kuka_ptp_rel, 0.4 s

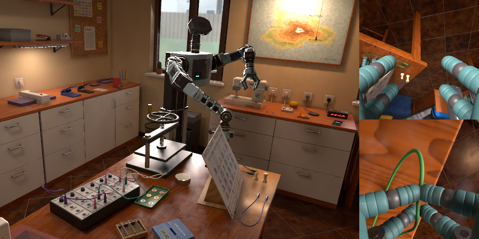R joints 78 41 -112 74 89 -58 -89, 521 -273 829, 1 0 -100, -55 83 0, 0, tips 19 -5 109, 19 7 109, -19 7 129, -19 -6 129. L joints 127 60 -113 128 -81 63 113, 438 136 1147, 32 -30 -90, 68 73 0, 48, tips 19 32 131, 19 -32 131, -19 -32 131, -19 32 131. Torso joints 777. Base. Camera 1348 -1650 1509, -62 73 -30, 75 66 6

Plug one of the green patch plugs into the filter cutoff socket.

R: PTP_REL {A1 6.18, A2 1.57, A3 4.49, A4 -0.16, A5 3.08, A6 -1.71, A7 -3.42}
L: PTP_REL {A1 0.16, A2 -0.01, A3 0.13, A4 -0.01, A5 0.20, A6 0.16, A7 0.00}
L: GRIP(47.5)
SET_torso({t1 -1.3})
